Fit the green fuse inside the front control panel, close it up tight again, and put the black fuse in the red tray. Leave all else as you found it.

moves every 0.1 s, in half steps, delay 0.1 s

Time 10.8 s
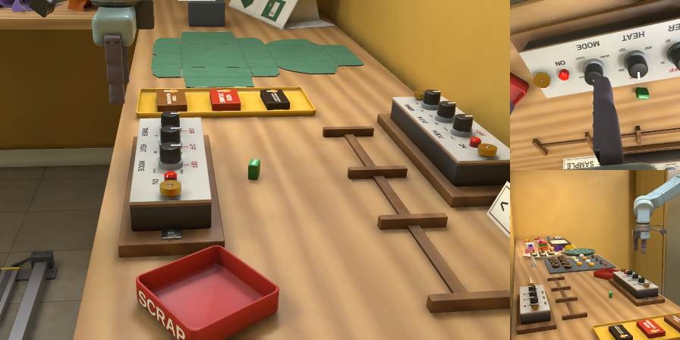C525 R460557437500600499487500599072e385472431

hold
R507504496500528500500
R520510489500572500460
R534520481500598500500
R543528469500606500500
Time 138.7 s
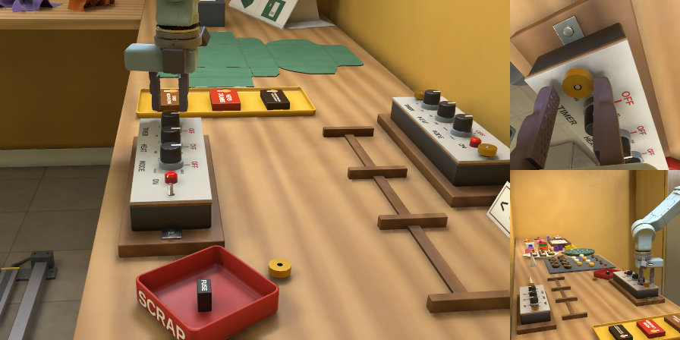C525 R472580478500600500600500505031e404487458

R492500513500382500500
R489498512500382500500
R488500508499384498500
R485500505499384498500
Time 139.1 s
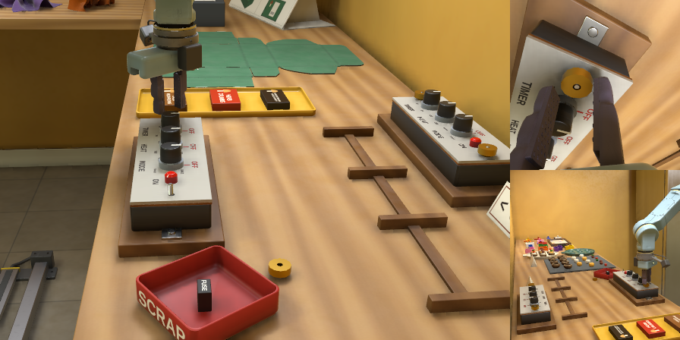C525 R471580481500600500558500581031e406486452

R484500503498382501500
R485500499498384501500
R486502496500386500500e508498461
R487500492500388500500
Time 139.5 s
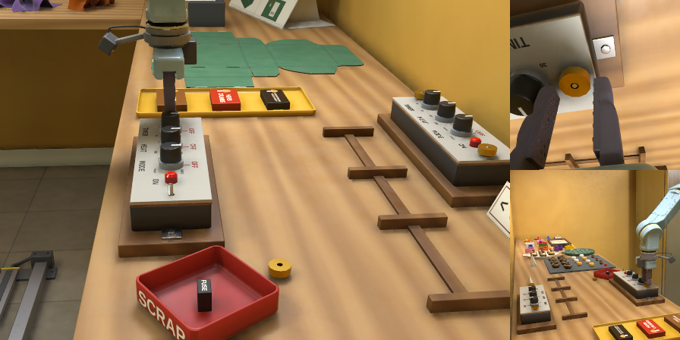C525 R468580481500600500474500597031e407485446

R489500491500388500500
R491500490500388500500
R494502487500392500500
R498502486500394500500
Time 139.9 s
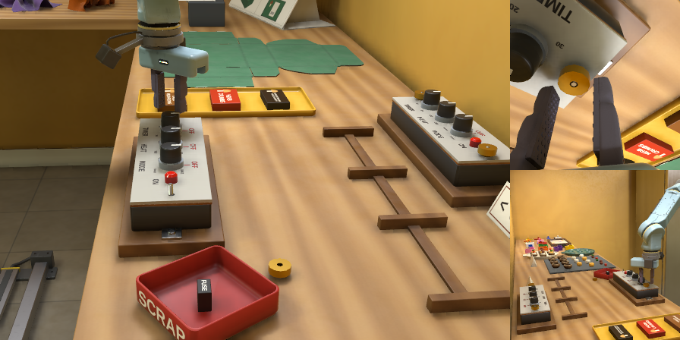C525 R465580480500600500411500545031e409485438

R499500485499394498500
R503500484499392498500
R506500485500392500500
R508502487501394502500
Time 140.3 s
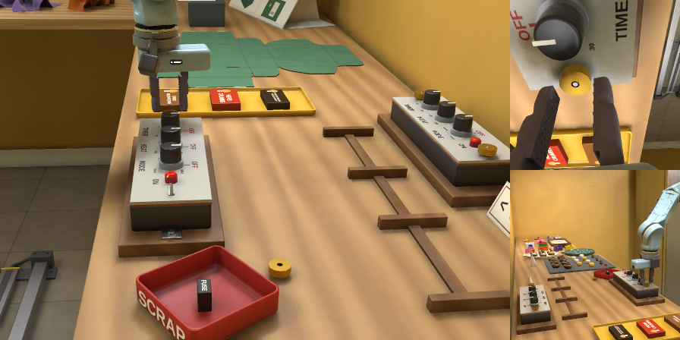C525 R465580476500600500406500466031e411486431

R509506489500394500500
R510508492500400500500
R507508496500438500500
R504508499500480500500
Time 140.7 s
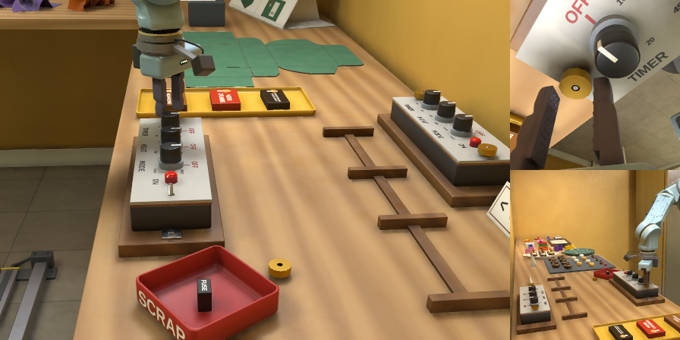C525 R467581474500600500459500409031e415489424

R500504500
hold
hold
R501500502500500500488
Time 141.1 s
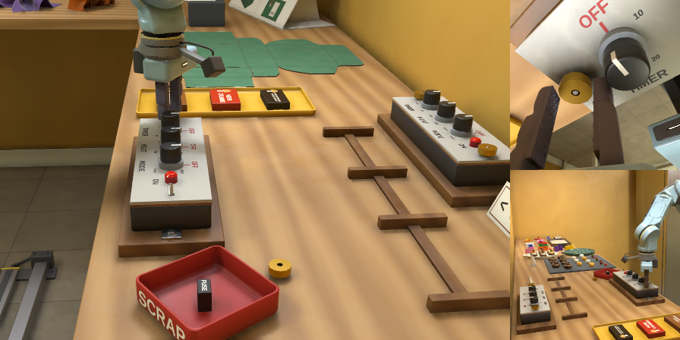C525 R467582474500600500467500406031e416490424

R502500506500508500500
R498500507500546500500
R494500506500584500500e489490518
R492500509500602500500
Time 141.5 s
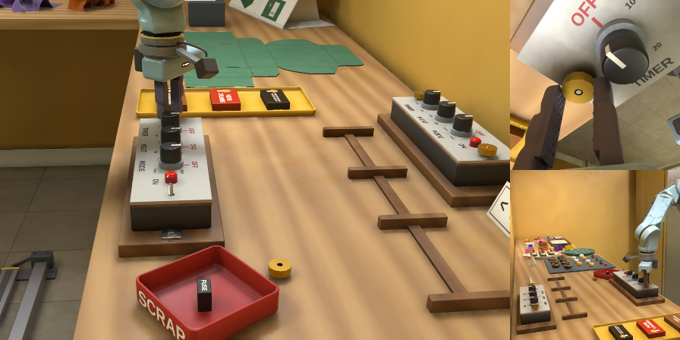C525 R467582475500600500446500416025e415490425

R492500509500608500500
R495500510500608500490
R497500511500606500500
R499500511500610500500
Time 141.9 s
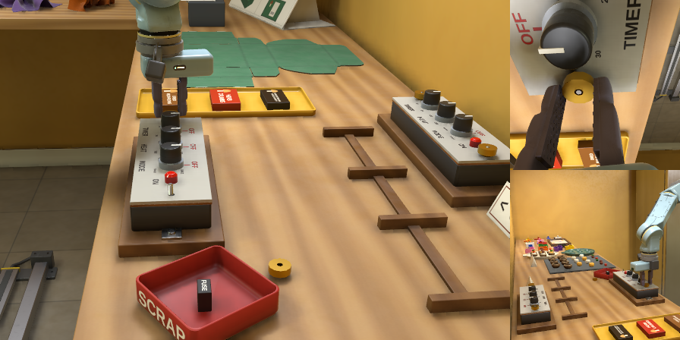C525 R466582477500600500402500480025e412487431

R502500512500612500500
R504500511500612500500
R507500508500612500500
R509500508500612500500
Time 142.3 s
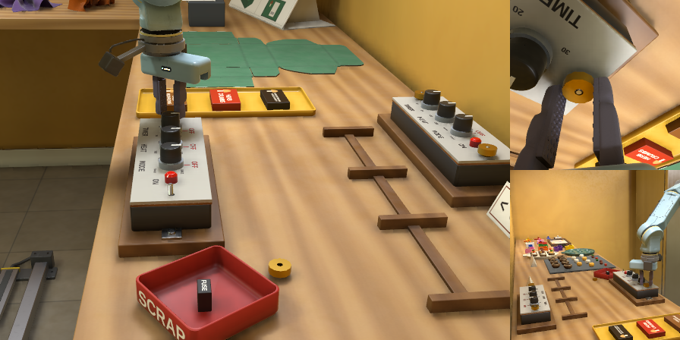C525 R466582479500600500420500560025e410486439

R510500505500614500500
R509500503500614500500
R511500501501614502500
R510500499501616502500
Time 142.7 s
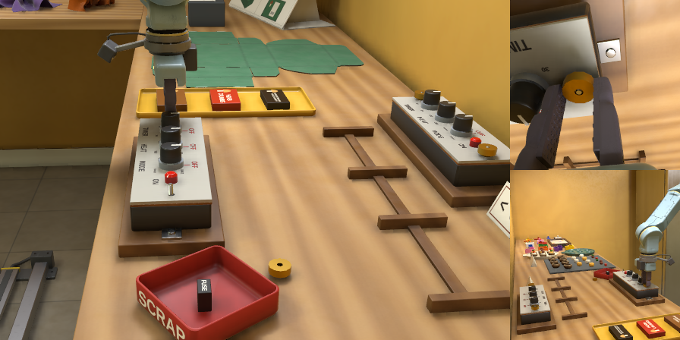C525 R469582480500600500493500600025e408486446

R509500495502618499500
R508498493502620499500
R508500491501618502500
R505500490503618501500
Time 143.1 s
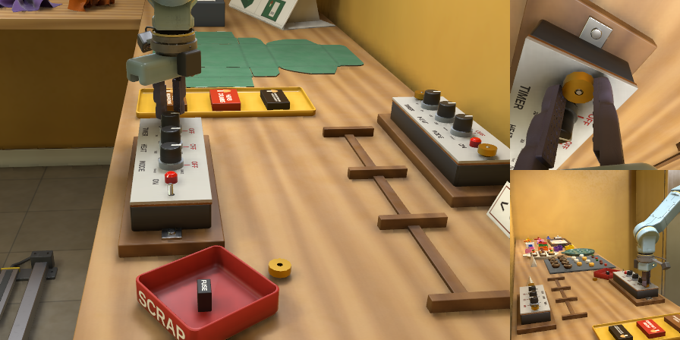C525 R471582479501600500573500568024e406487453

R503500489501618502500
R500500487501618502500e490502522
R498500488501618502500
R494500489501618502500
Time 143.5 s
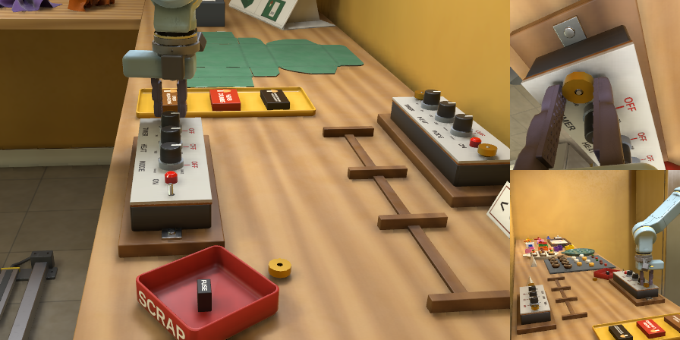C525 R472582477500600500599500485025e404487459

R492500490501616502500
R491500492501606502500
R494500496501564502500
hold
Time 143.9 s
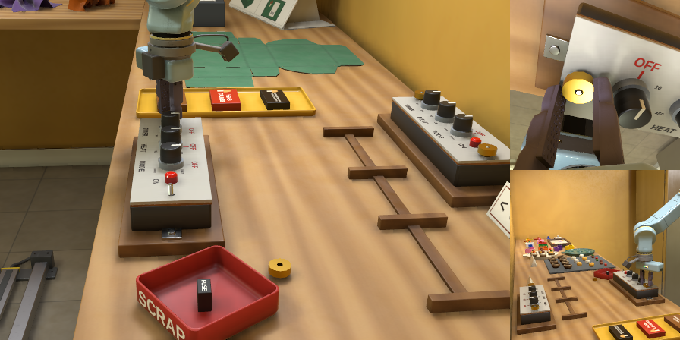C525 R470582475501600499558499419025e401488466

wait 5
R500502500
hold
hold
R501500497503500501510
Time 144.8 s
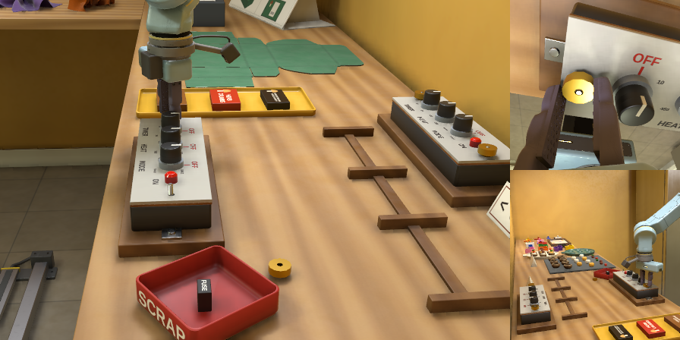C525 R470582475501600499556499417025e400488467

R503500497503492501506
R508494499500452500500
R512490504500406500500
R512488511500386500500
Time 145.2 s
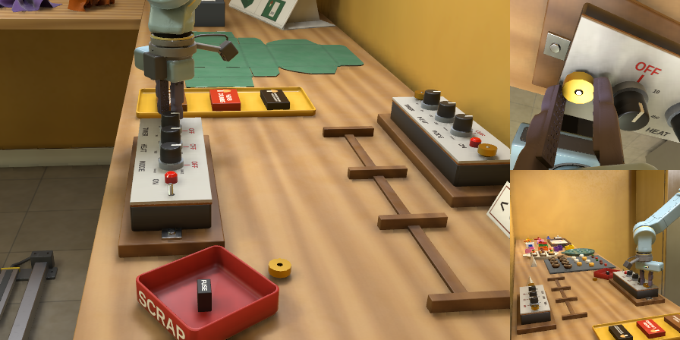C525 R471582475500600500574500433025e401488465

R509486514501382497500
R503490516501380497500
R499498517500380500500
R497500516498380501500
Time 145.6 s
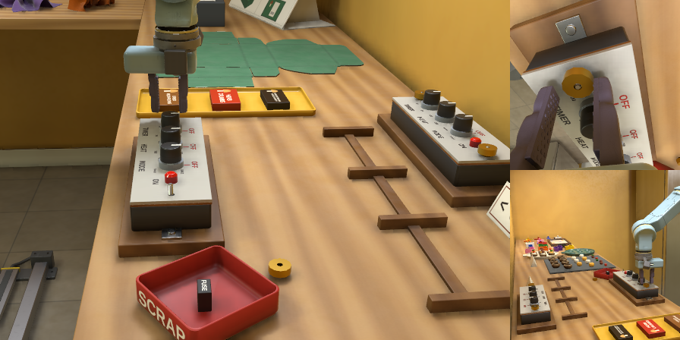C525 R472580478500600500599500516031e404487458

R492500513499382498500
R489500512499382498500
R488500508500384500500
R485500507500384500500
